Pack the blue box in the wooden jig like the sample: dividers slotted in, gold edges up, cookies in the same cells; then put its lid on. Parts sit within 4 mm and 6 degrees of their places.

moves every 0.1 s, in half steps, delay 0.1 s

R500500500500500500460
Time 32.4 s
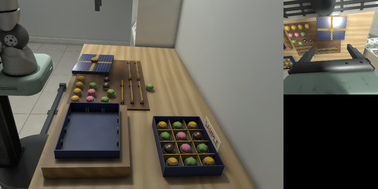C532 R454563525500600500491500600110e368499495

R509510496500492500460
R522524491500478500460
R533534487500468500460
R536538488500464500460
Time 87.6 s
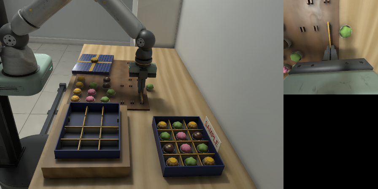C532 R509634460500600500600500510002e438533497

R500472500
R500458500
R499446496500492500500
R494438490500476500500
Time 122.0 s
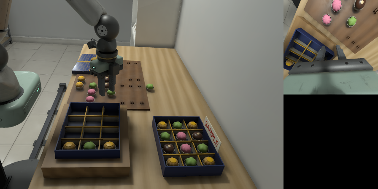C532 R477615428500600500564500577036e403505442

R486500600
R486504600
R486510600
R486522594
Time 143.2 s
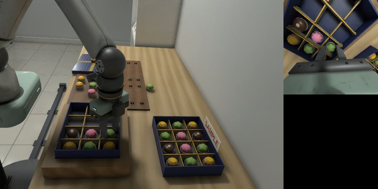C532 R485625380500600500564500577037e426517428

R497480499
R494468500
R491460506
R486464529
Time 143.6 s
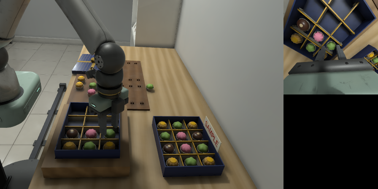C532 R484619380500600500564500577037e422515429

R479474560
R473486584
R469494594
R467498600
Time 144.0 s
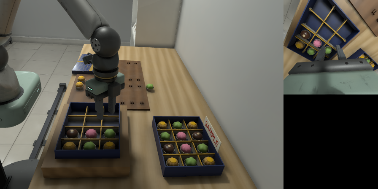C532 R480615392500600500564500577037e414510434

R467498600
R469500599
R469500599
R467500600
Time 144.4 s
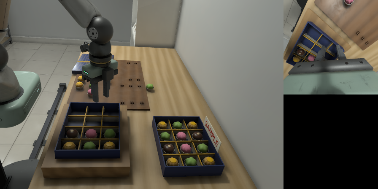C532 R473614414500600500564500577037e403505440

R466500598
R469500599
R469502599
R469508599
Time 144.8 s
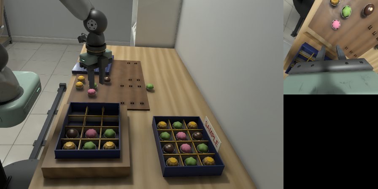C532 R465614439500600500564500577037e391502443

R468516597
R470530587
R475542572
R484548547
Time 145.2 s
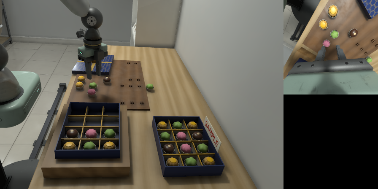C532 R458619459500600500564500577037e392502447

R493542520
R498524505
hold
R500500500
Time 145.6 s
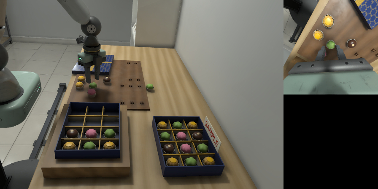C532 R457627463500600500564500577037e395503450

hold
R500502500500500500508
R500510500
R500518500
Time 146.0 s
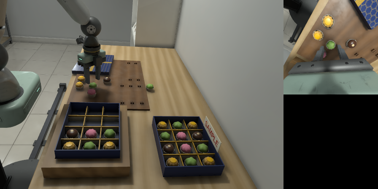C532 R457628464500600500564500577045e396503450

R500520500
R500518500
R500512500
hold
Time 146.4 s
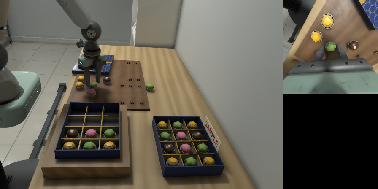C532 R457631464500600500564500577045e398504451

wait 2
R500500500500500500497
R500500500500500500496
hold
R500500500500500500497
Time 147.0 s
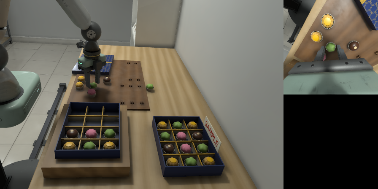C532 R457631464500600500564500577041e399504452

hold
R500500500500500500497
hold
R500500500500500500497
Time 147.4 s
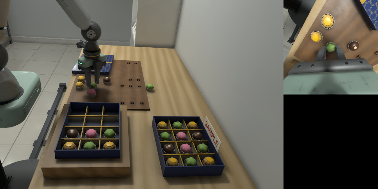C532 R457631464500600500564500577035e399504452

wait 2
R500494500
R500482500
R500466500
R502450499
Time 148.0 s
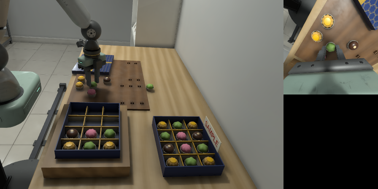C532 R457630464500600500564500577033e397504451

R500438489
R500430468
R500440442
R499462416
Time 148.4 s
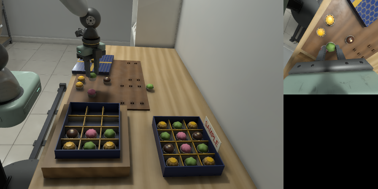C532 R457615459500600500564500577033e386501443

R499482401
R499492395
R499498395
R499500395
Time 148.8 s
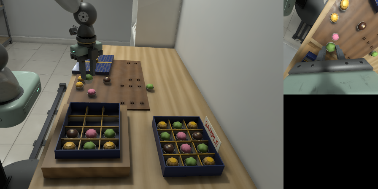C532 R457611437500600500564500577033e383500438

R499500395
R501500394
R501502394
R499504395
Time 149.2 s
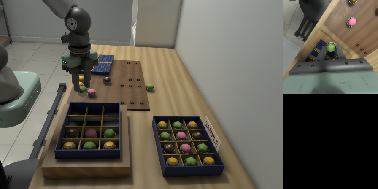C532 R456611416500600501564500577033e385500436

R500510403
R499518416
R500528442e547512498
R500538472
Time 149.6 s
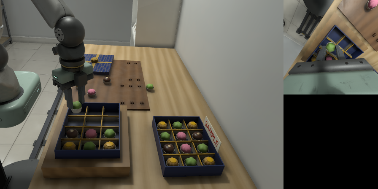C532 R456614393500600501564500577033e397503434

R500540496
R500538500
R500532500
R501522502
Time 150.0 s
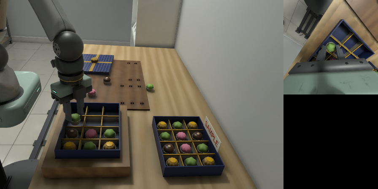C532 R456622391500600500564500577033e402505434

R500512500
R500506500
hold
hold
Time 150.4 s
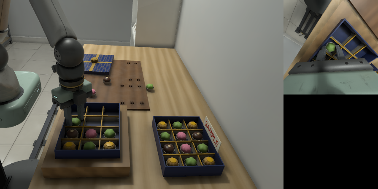C532 R456625391500600500564500577033e404505434

R500500500500500500503
hold
R500494500
R503486501
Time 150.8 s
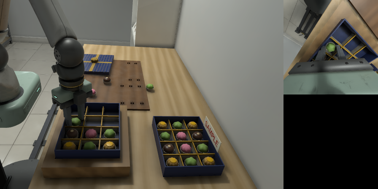C532 R456624392500600500564500577036e404505434

R504474500
R506464500
R507462517
R503470544
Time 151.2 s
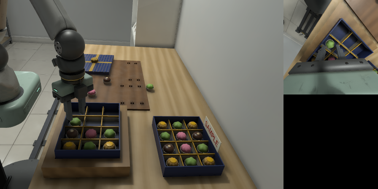C532 R457617393500600500564500577036e399504435

R500480571
R500490586
R501496594
R501498594
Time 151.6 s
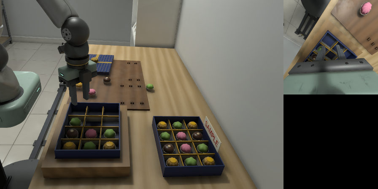C532 R458615411500600500564500577036e390501437

R502500596
R500502597
R502506596
R500512592
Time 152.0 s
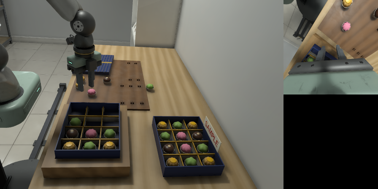C532 R458615429500600500564500577036e387501439

R500526586
R502540575
R502546553
R500542528
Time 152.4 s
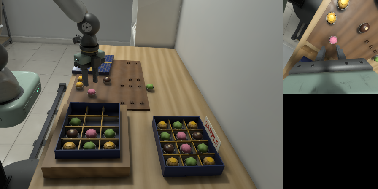C532 R458622447499600500564501577036e391502444

R499530509
hold
hold
hold
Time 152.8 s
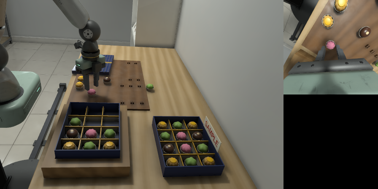C532 R458627449500600500564500577036e395503447

R500500500
R500506500500500500509
R500516500
R500524500
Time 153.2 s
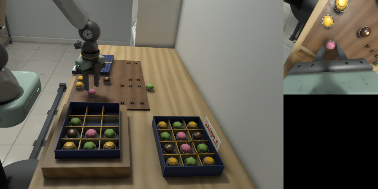C532 R458628449500600500564500577045e397503448

R500524500
R500516500
hold
hold
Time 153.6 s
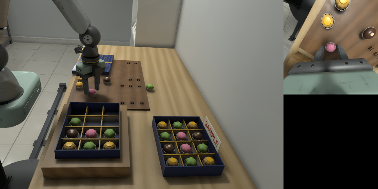C532 R458632450500600500564500577045e399504449

hold
R500500500500500500497
R500500500500500500496
hold
R500500500500500500497
hold
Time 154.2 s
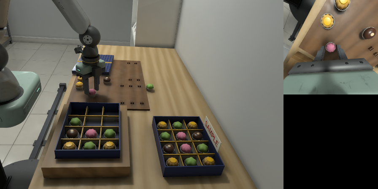C532 R458632450500600500564500577038e399504449

R500500500500500500497
hold
R500500500500500500497
hold
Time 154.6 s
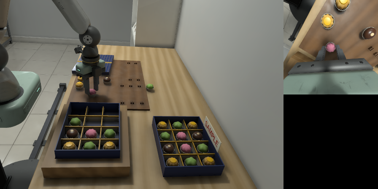C532 R458632450500600500564500577035e399504449

hold
R500494500
R500484500
R500466500
R500450500
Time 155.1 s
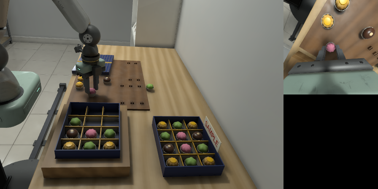C532 R458630450500600500564500577034e398504448

R503438490
R506432472
R511440446
R517460420
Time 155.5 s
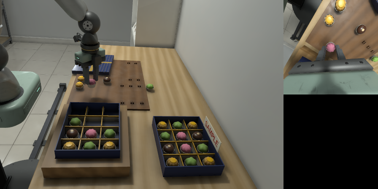C532 R459615445500600500564500577034e387501442

R520480406
R521494401500500500500
R523498400
R523500400
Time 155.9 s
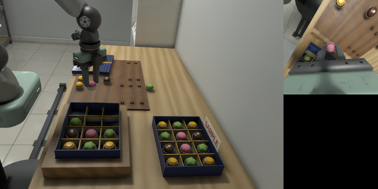C532 R463611425500600501564500577034e391502439

R520502399
R520504399e552514496
R521510408
R518518422
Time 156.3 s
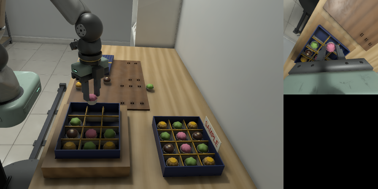C532 R468612402500600501564500577034e403505438

R512528444
R506538476
R501542497
R498538501
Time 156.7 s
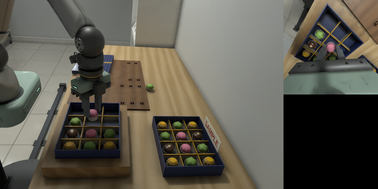C532 R470619393500600501564500577034e411508436

R500530500
R500522500
R500514500
R500506500
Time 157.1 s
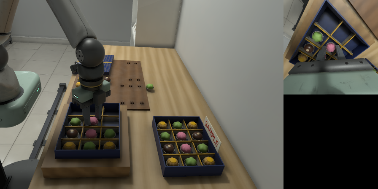C532 R470625393500600500564500577034e414509435

hold
hold
R500500500500500500503
hold
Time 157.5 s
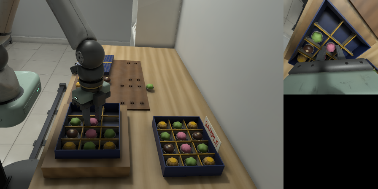C532 R470625393500600500564500577036e414510435

R500496500
R500486500
R500472500
R500462500
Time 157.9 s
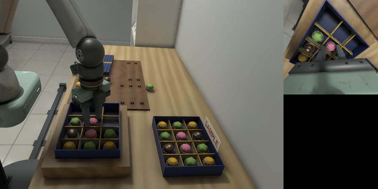C532 R470622393500600500564500577037e412509436

R500462517
R500470548
R500480575
R500488592
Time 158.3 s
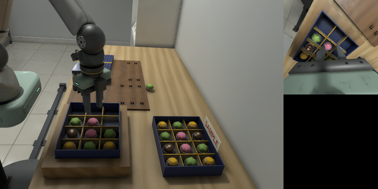C532 R470615402500600500564500577037e405505438

R500496601
R500500603
R500500601
R500500601
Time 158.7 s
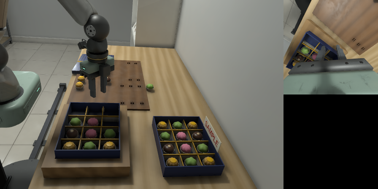C532 R470615422500600500564500577037e400504442

R499500604
R500500603
R500500601
R500500601
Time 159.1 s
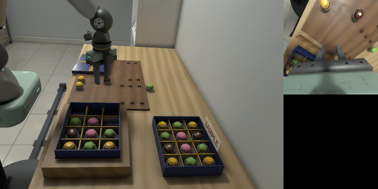C532 R470615447500600500564500577037e397503448

R500504601
R500510601
R501522594
R500538586
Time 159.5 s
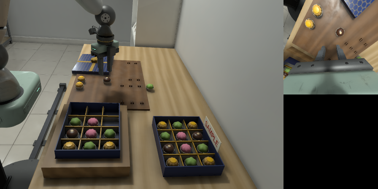C532 R470617470500600500564500577037e399505455

R499546563e524518544
R501544534
R501532513
hold
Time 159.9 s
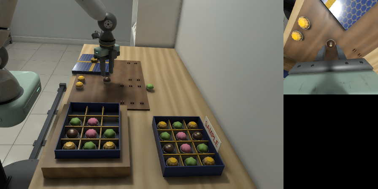C532 R470627479500600500564500577037e404509462

hold
hold
hold
R500510500500500500508
R500520500
